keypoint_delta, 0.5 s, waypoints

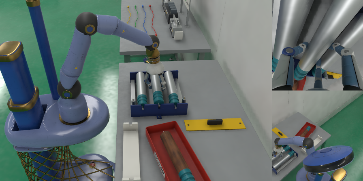R 98 830 1142, 14 99 0, 99 -14 3, 60, tips 0 -37 151, 31 23 149, -32 23 149. Base. Camera 913, -1 60 80, 100 2 0

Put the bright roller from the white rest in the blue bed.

R499521500514498501485502499t500522494i494487498m505487498 B500500500
